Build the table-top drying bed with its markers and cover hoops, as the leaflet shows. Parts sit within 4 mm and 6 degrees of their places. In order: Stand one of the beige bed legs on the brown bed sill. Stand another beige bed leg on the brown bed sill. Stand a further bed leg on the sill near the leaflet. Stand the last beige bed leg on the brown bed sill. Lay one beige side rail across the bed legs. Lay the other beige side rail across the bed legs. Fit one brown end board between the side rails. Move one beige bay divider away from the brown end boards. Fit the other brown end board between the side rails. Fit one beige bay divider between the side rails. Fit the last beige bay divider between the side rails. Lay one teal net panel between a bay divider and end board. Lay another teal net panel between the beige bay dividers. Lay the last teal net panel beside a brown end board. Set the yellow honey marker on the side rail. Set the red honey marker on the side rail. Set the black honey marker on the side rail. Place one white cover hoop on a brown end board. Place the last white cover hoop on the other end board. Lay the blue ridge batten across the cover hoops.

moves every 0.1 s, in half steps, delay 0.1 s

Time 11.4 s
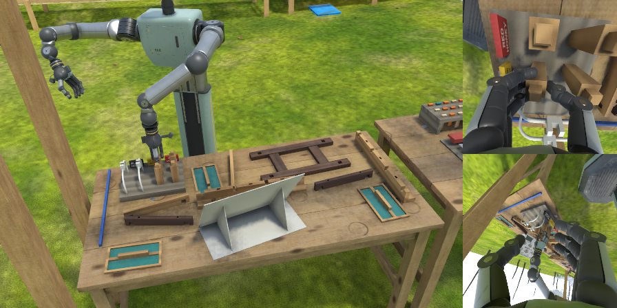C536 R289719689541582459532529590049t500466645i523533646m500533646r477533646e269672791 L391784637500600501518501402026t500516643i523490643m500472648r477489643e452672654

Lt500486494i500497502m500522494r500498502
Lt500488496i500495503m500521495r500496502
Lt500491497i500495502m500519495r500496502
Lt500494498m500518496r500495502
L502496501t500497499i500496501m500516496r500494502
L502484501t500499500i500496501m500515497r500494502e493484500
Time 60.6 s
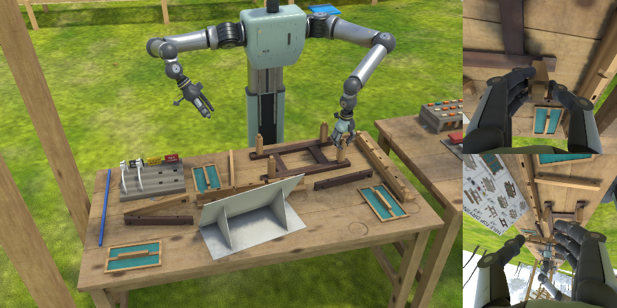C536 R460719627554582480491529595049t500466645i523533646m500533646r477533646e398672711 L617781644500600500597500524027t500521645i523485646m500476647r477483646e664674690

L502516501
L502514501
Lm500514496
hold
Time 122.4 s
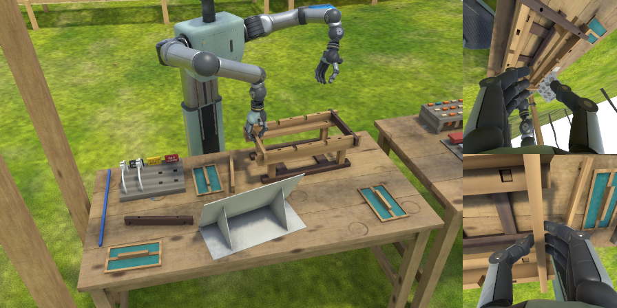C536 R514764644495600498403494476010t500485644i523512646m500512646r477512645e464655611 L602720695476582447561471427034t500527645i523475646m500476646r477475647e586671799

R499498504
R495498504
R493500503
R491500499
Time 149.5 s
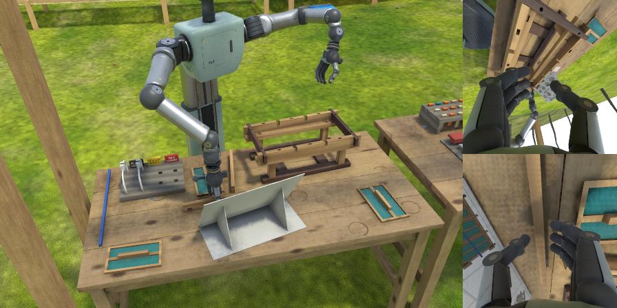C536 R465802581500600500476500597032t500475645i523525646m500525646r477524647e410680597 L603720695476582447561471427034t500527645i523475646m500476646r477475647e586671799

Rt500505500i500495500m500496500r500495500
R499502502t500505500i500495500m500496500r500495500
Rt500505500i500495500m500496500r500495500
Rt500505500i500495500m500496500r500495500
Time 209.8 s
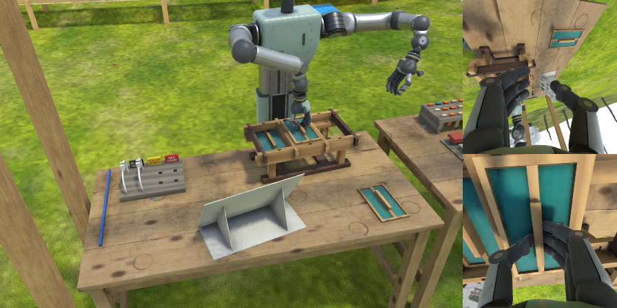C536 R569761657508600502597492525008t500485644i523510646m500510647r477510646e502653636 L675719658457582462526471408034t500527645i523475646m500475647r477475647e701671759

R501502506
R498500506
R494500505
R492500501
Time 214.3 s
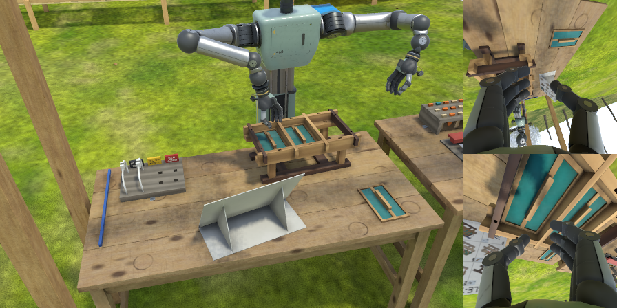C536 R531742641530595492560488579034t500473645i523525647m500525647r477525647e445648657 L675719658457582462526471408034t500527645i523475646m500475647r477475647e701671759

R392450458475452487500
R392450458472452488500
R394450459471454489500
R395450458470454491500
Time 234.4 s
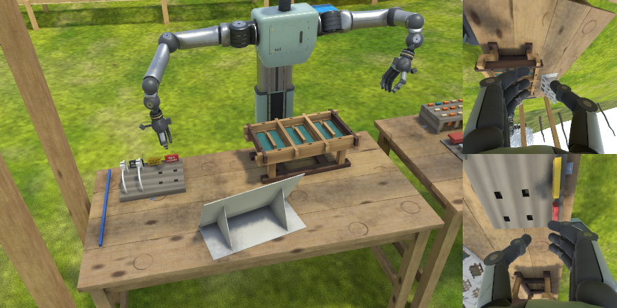C536 R400774649511599496483506598028t500476645i523522646m500522646r477522647e412670715 L673720667457582463531475408034t500527645i523475647m500475647r477475647e700670767

R430546519504500515500
R452532513502500511500
R470520511
R488506506
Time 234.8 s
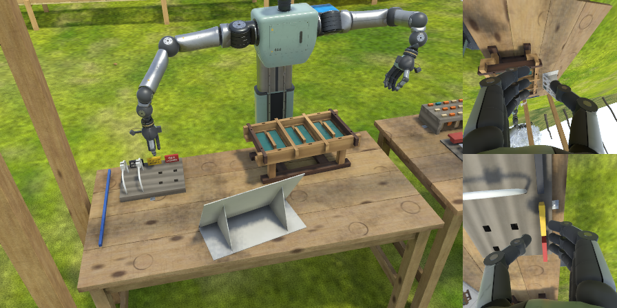C536 R384784653501600500483501599028t500476645i523522646m500522646r477522647e414672709 L675719666457582462526471408034t500527645i523475647m500475647r477475647e700670767

R498500503
hold
hold
hold
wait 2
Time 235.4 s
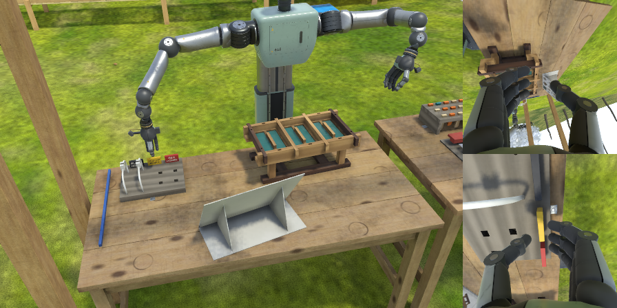C536 R382786654500600499483501599028t500476645i523522646m500522646r477522647e414672708 L675719666457582462526471408034t500527645i523475647m500475647r477475647e700670767

R503498502
hold
hold
hold
R499516504
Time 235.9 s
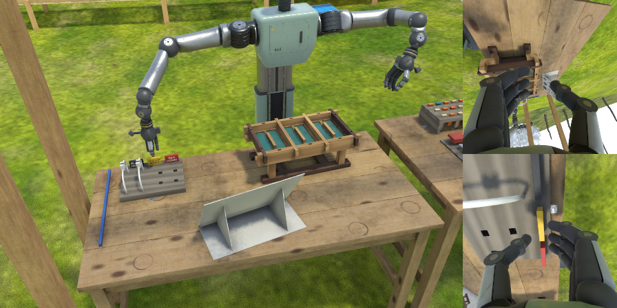C536 R382785654500600499483501599028t500476645i523522646m500522646r477522647e414672708 L675719666457582462526471408034t500527645i523475647m500475647r477475647e700670767

R500532507500498503500
R501542506
R500542503t500501500m500499500r500497499
R500536503t500505500i500496500m500495500r500494499
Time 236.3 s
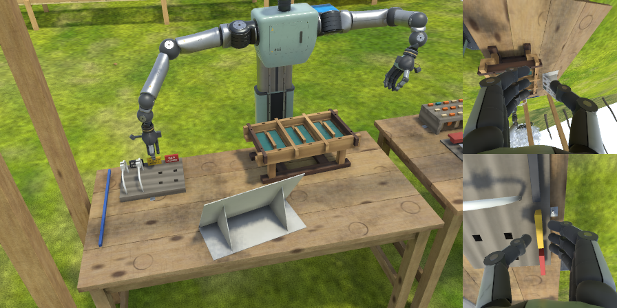C536 R382793655499600500482500598028t500476645i523522646m500522646r477522647e415674706 L675719666457582462526471408034t500527645i523475647m500475647r477475647e700670767

R500526503
R500512503m500495500r500495500
Rt500504500i500496500m500495500r500496500
Rt500504500m500495500r500496500
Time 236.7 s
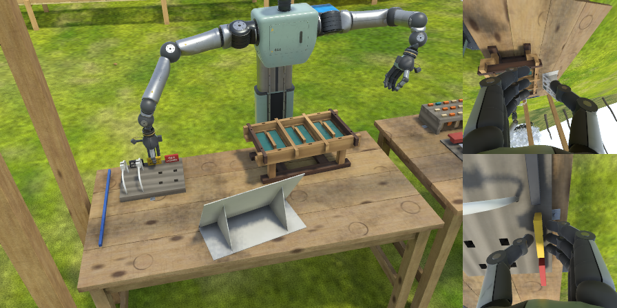C536 R382798655499600500482500598019t500481645i523518646m500517646r477516646e416676702 L675719666457582462526471408034t500527645i523475647m500475647r477475647e700670767

Rt500504500i500496500m500495500r500495500
Rt500504500i500496500m500495500r500496500
Rt500504500i500496500m500495500r500496500
Rt500499500i500496500m500499500r500495500
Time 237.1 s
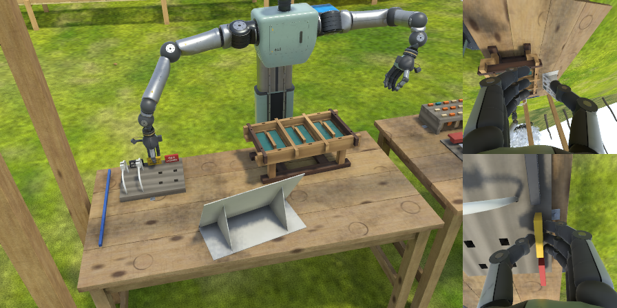C536 R382798655499600500482500598010t500484645i523514646m500512647r477512647e416676702 L675719666457582462526471408034t500527645i523475647m500475647r477475647e700670767

Rt500499500i500496501r500498500
Rt500506498i500499500m500496499r500498499
Rt500519492i500494497m500490496r500493497
Rt500529485i500488494m500485494r500487494
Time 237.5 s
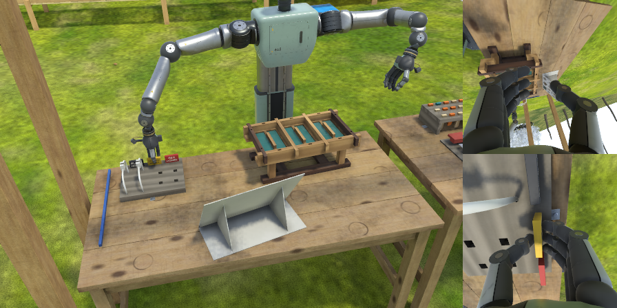C536 R382798655499600500482500598009t500484645i523512647m500511647r477510647e416676702 L675719666457582462526471408034t500527645i523475647m500475647r477475647e700670767

Rt500530483i500485493m500483492r500485493
R502496501m500482492r500484492
R500484500
R500468500
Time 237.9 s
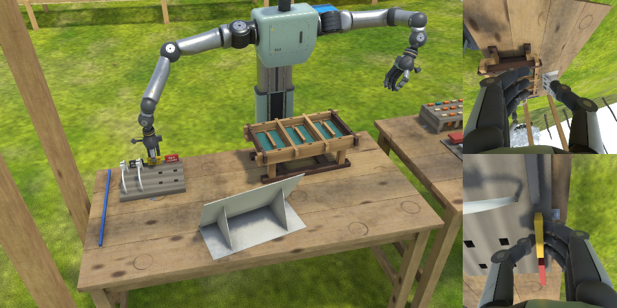C536 R382797655499600500482500598006t500487644i523512646m500511647r477510646e416676702 L675719666457582462526471408034t500527645i523475647m500475647r477475647e700670767

R500456503
R500446503
R502424501
R504404501e490486542
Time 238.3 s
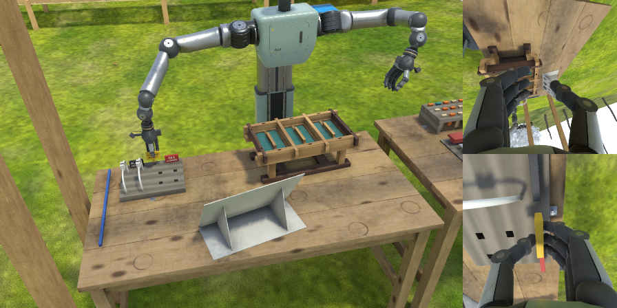C536 R382787655499600500482500598006t500487644i523512646m500511647r477510646e414673707 L675719666457582462526471408034t500527645i523475647m500475647r477475647e700670767

R524396497
R550400491
R581420486
R605442479
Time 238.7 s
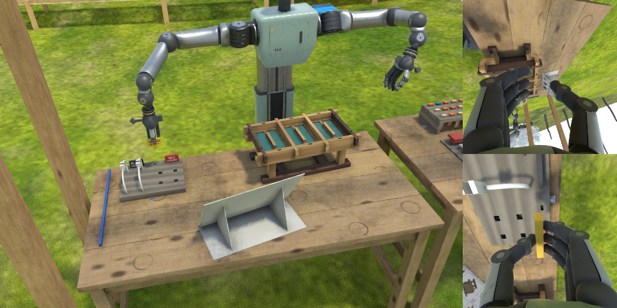C536 R390766653499600499483501598006t500487644i523512646m500511647r477510646e412669718 L675719667457582462526471408034t500527645i523475647m500475647r477475647e700670767

R619464476e501490491 Le501502498
R626478474501498498500
R628484475
R626484474501498498500t500527484i500484492
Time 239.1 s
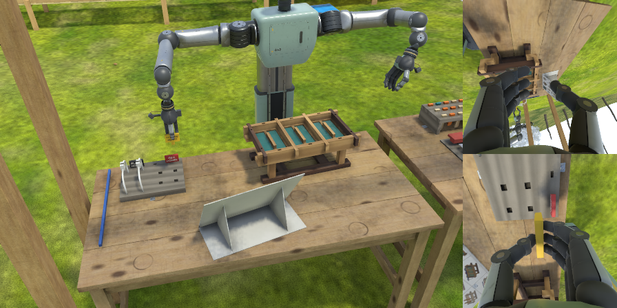C536 R416759647499600499482500598006t500487644i523512646m500511647r477510646e412668718 L675719666457582462526471408034t500527645i523475647m500475647r477475647e700670767

R623486474
R619486476
R593488482
R564494489
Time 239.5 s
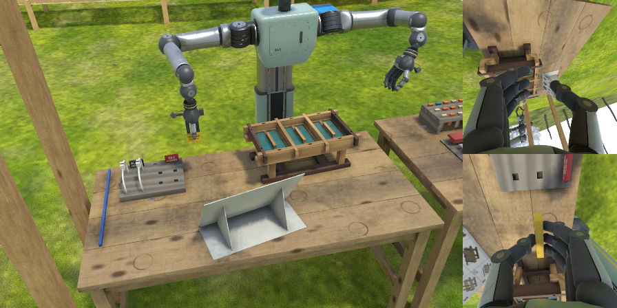C536 R442756641499600500481500598006t500487644i523511646m500511647r477510646e414669707 L675719666457582462526471408034t500527645i523475647m500475647r477475647e700670767

R550494491
R546492493
R550492491500498500500
R577490488e524480441 Le501498498
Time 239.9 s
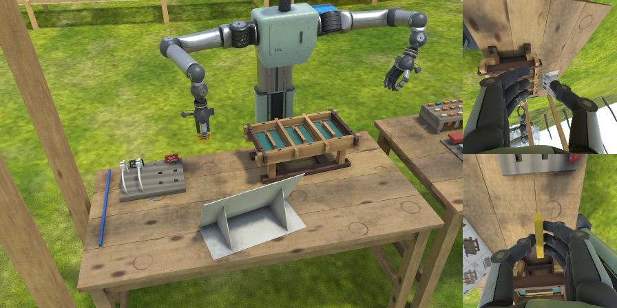C536 R453755639499600500481500598006t500487644i523511646m500511647r477510646e416670700 L675719666457582462526471408034t500527645i523475647m500475647r477475647e700670767

R609486481e536476420
R626484481e550466408
R628486485e564452403
R625482486500498500500e574440405
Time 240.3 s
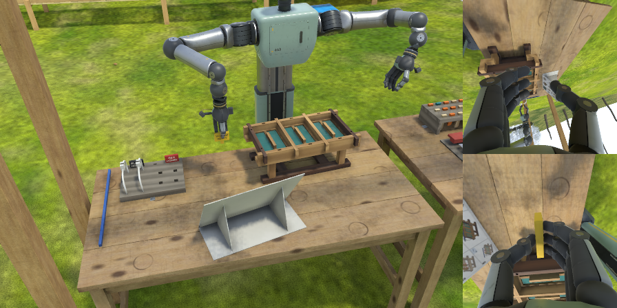C536 R477752635499600500480500598006t500487644i523511646m500511647r477510646e424665684 L675719666457582462526472408034t500527645i523475647m500475647r477475647e700671767

R623484489e582442411
R625484493e594448415
R622484493e597464424
R627484494e603476431
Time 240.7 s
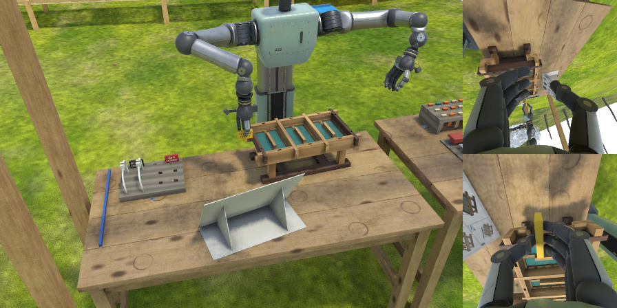C536 R505749632499600500479500598006t500487644i523511646m500511647r477510646e441652665 L676719666457582462526471408034t500527645i523475647m500475647r477475647e700671767

R624486497500498500500
R626484498e616472447
R625484503e620470458
R627484504500498497500e621476468
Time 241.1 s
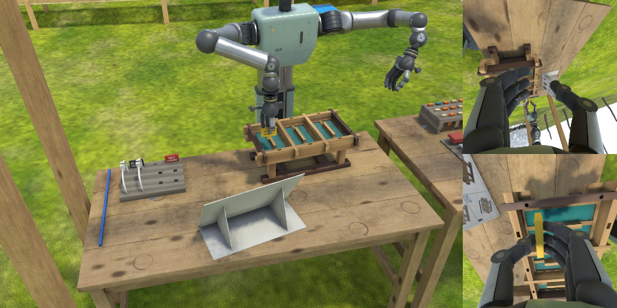C536 R533746631499600500478499598006t500487644i523511646m500511647r477510646e465647651 L676719666457582462526471408034t500527645i523475647m500475647r477475647e700671767

R625484507
R624484509
R625484510
R624484509498498499500t500527485m500481491
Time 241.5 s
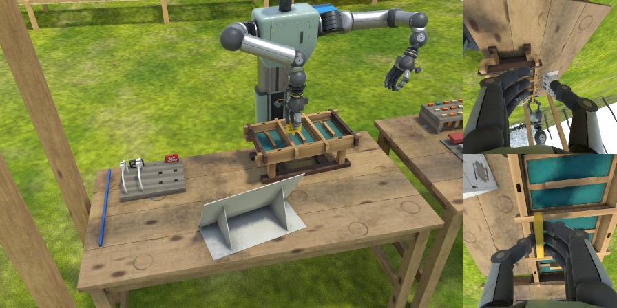C536 R561743633499600501478499597006t500487644i523511646m500511647r477510646e491643645 L676719667457582462526471408034t500527645i523475647m500475647r477475647e700671767

R625484510
R623484513500498500500e629486525
R623484513e632480539
R620486511e625494544
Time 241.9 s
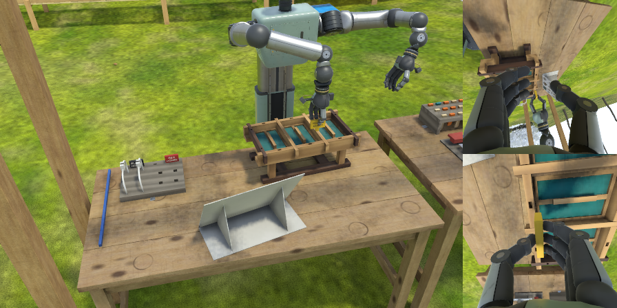C536 R589740635499600501476499597006t500487644i523511646m500511647r477510646e517642647 L676719666457582462526472408034t500527645i523475647m500475647r477475647e700671767

R609494508
R583518507500498497500
R553542505
R523546502
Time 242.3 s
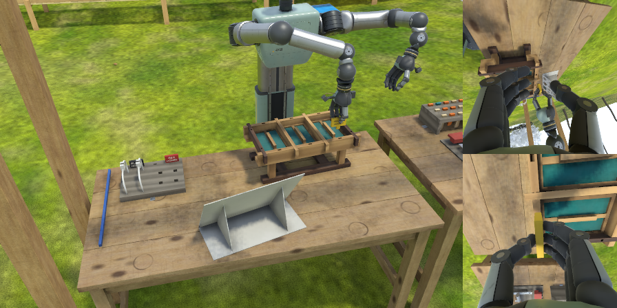C536 R610742637499600501475498597006t500487644i523511646m500511647r477510646e541644656 L676719667457582462526471408034t500527645i523475647m500475647r477475647e700671767

R504534501
R496516502498500499500
R495504504 L498498503
R498498503
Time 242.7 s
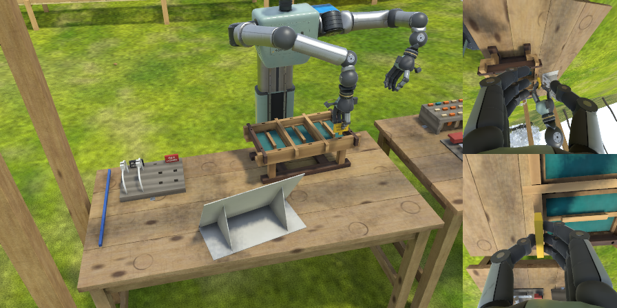C536 R612748636499600501475499597006t500487644i523511646m500511647r477510646e545650657 L676719666457582462526471408034t500527645i523475647m500475647r477475647e700671767

hold
hold
hold
hold
hold
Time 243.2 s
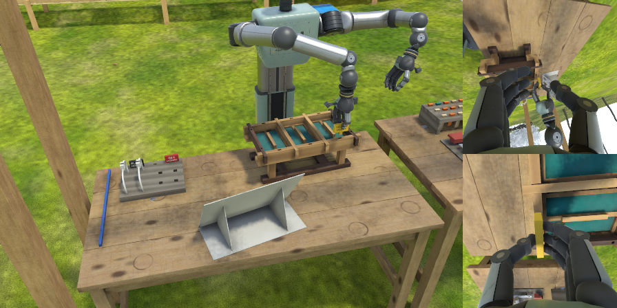C536 R613748637499600501475499597006t500487644i523511646m500511647r477510646e545650657 L676719666457582462526471408034t500527645i523475647m500475647r477475647e700671767

R494498501
R493498503
R493498503
hold
hold
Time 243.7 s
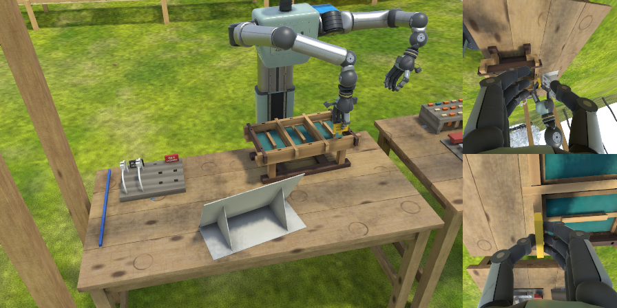C536 R612748637499600501475499597006t500487644i523511646m500511647r477510646e544650657 L676719666457582462526471408034t500527645i523475647m500475647r477475647e700671767

R500512503504496498500
R503526502508494499500
R502526501
R499520502503498500500
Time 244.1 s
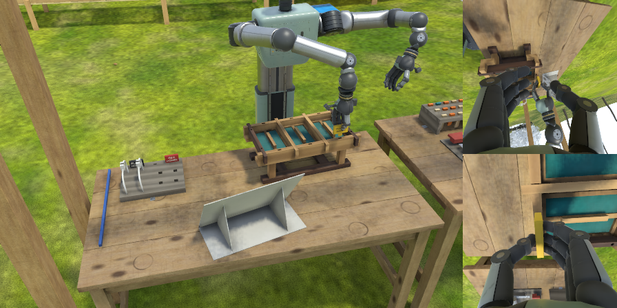C536 R613751637500600504473496596006t500487644i523511646m500511647r477510646e545652657 L676719667457582462526471408034t500527645i523475647m500475647r477475647e700671767

R496518502
R496520502
R496518502
R496516502
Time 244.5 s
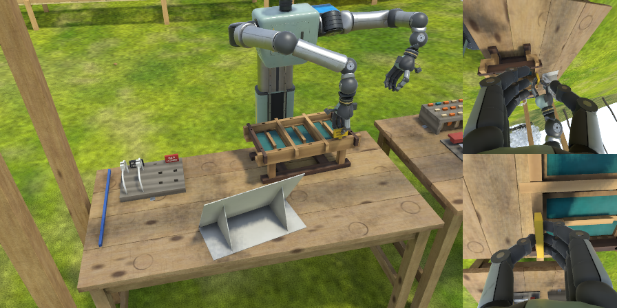C536 R613756637500600505472495596006t500487644i523511646m500511647r477510646e546655657 L676719666457582462526471408034t500527645i523475647m500475647r477475647e700671767

hold
R498502503t500526486r500483492
hold
hold
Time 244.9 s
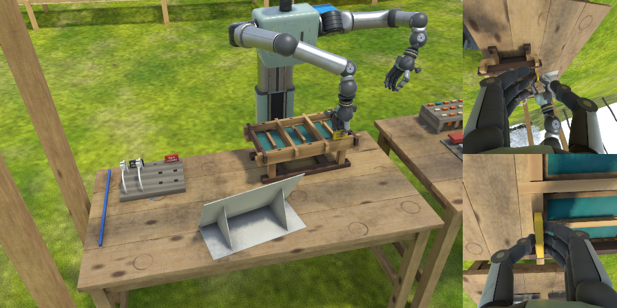C536 R613758637500600505472495596006t500487644i523511646m500510647r477510646e547657657 L676719667457582462526471408034t500527645i523475647m500475647r477475647e700671767

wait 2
Rt500520490i500488494m500485493r500487494
R496498502t500507497i500496498m500495498r500496498
Rt500499500i500501500m500501500r500501500
hold
Rm500501500r500501500
Rt500499500i500501500
R499496502t500497500i500503500m500503500r500503500
R499482502t500496500i500505500m500504500r500504500
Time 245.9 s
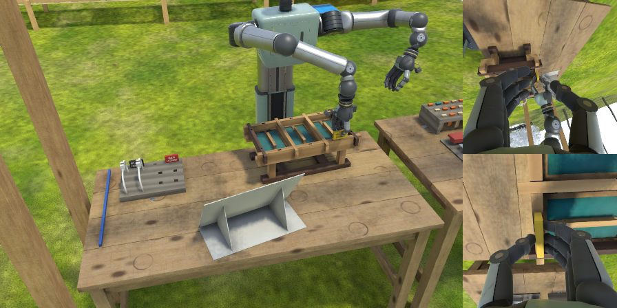C536 R613758637500600505472495596011t500485645i523514646m500513647r477512647e546657657 L676719666457582462526471408034t500527645i523475647m500475647r477475647e700671767

R496464502t500499500i500501500m500501500r500501500
R496444502t500496500i500503500m500504500r500505500
R493428503t500494500i500505500m500507500r500507500
R482426505
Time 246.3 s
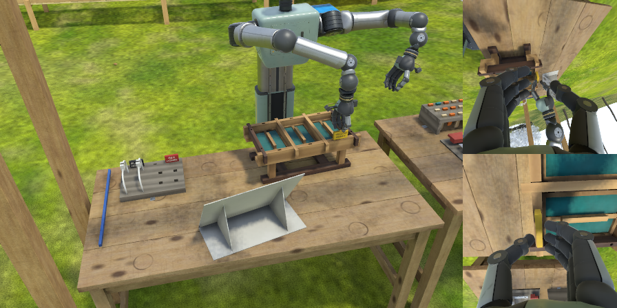C536 R613749637500600505472495596017t500481645i523517646m500516647r477516647e546653657 L676719666457582462526471408034t500527645i523475647m500475647r477475647e700671767

R467436506
R431460508500502500500
R399490512
R379510512500502500500
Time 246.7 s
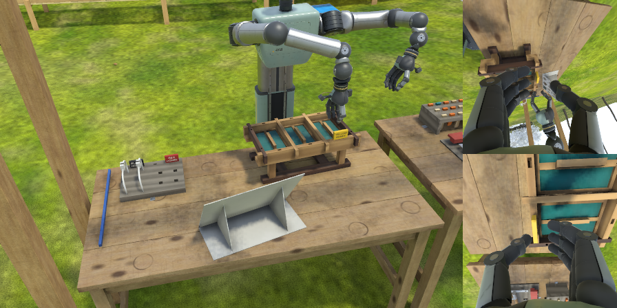C536 R603738638500600504473496596028t500477645i523521646m500522647r477521647e536643654 L676719667456582462526471408034t500527645i523475647m500475647r477475647e700671767

R373520513
R374522516500502500500
R375520517
R378520517
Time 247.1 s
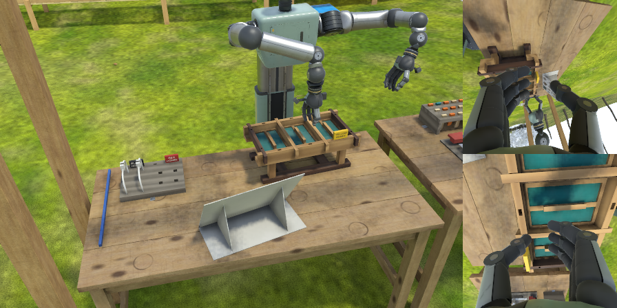C536 R576743640501600504474497597028t500476645i523522646m500522647r477522647e509643646 L676719666457582462526471408034t500527645i523475647m500475647r477475647e700671767

R374522516499502502500
R375522514e395506509
R374522516e392506517
R374522516500502500500e391510526
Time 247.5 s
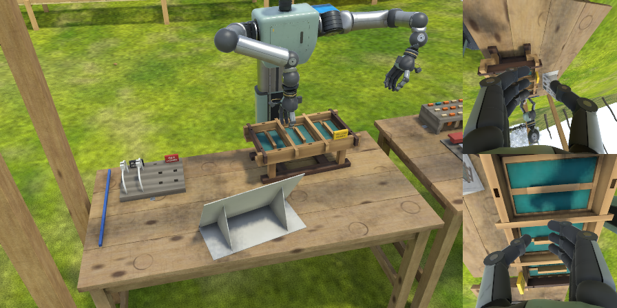C536 R549748643501600503475497597028t500476645i523522646m500522647r477522647e484645646 L676719666456582462526471408034t500527645i523475647m500475647r477475647e700671767

R375522514e388516534
R375522514e391518543
R375522514499502502500e395522551
R375522514e392524563
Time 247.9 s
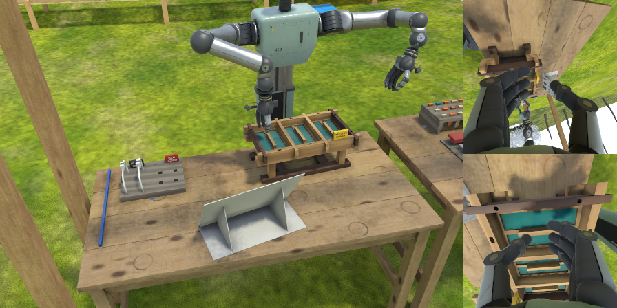C536 R522753646501600503476498597028t500476645i523522646m500522647r477522647e459648654 L676719666456582462526471408034t500527645i523475647m500475647r477475647e700671767

R375520514500502500500e399526573
R375522517
R374522516500502500500
R374522516
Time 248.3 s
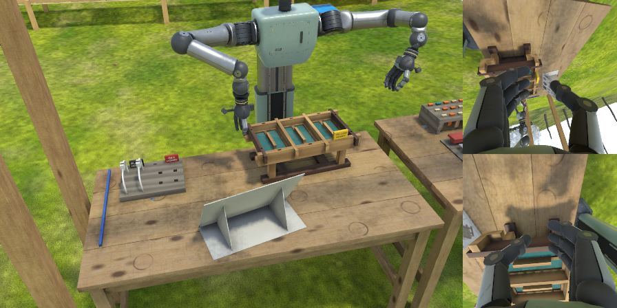C536 R495757649501600502478498597028t500476645i523522646m500522647r477522647e435654670 L676719666456582462526471408034t500527645i523475647m500475647r477475647e700671767

R378522514499502502500
R379522512
R379522515499502502500
R376522516
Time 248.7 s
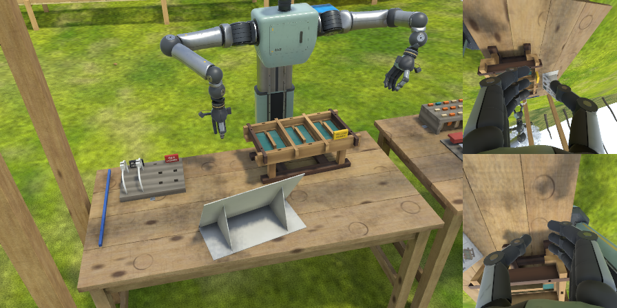C536 R468762652501600502479498598028t500476645i523522646m500522647r477522647e419665694 L675719666457582462526471408034t500527645i523475647m500475647r477475647e700671767

R375522514498502499500e476532593 Le503498500
R375522514e484516579
R375522514499502502500e488500562
R379522512e494500547
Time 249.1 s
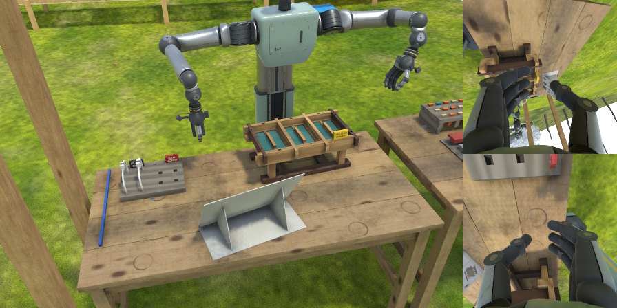C536 R441768655501600501481499598028t500476645i523522646m500522647r477522647e413673715 L675719667457582462526471408034t500527645i523475647m500475647r477475647e700671767

R376522513499502502500e497502539
R383524510497502500500
R391530512
R417546510
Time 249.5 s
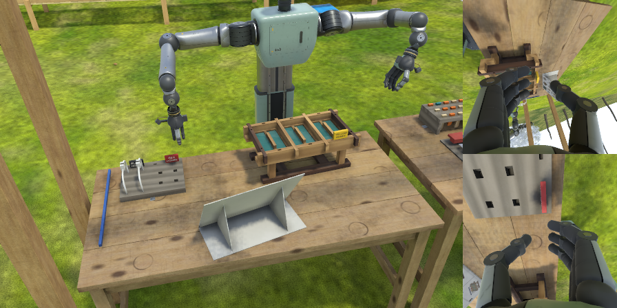C536 R415773657501600501482500598028t500476645i523522646m500522647r477522647e412673724 L675719666457582462526471408034t500527645i523475647m500475647r477475647e700671766

R448558508
R478550504
R493534503499502502500
R500516503
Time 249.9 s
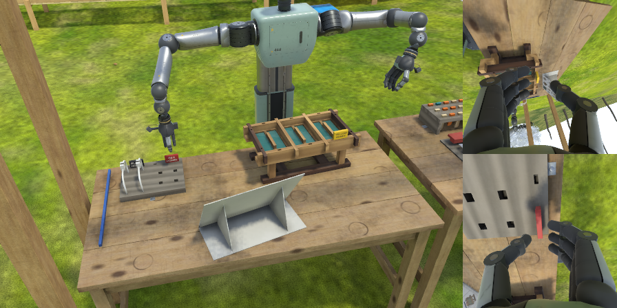C536 R404784658501600501482499598028t500476645i523522646m500522647r477522647e412672720 L675719666457582462526471408034t500527645i523475647m500475647r477475647e700671766

hold
hold
hold
R500500500
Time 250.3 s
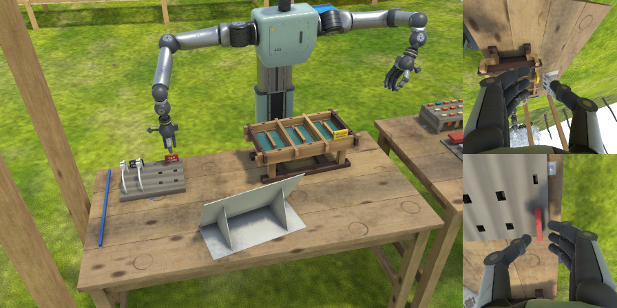C536 R404785659500600500483500598028t500476645i523522646m500522647r477522647e412672719 L675719667457582462526471408034t500527645i523475647m500475647r477475647e700671766

hold
hold
R499514502499500502500
R498530503
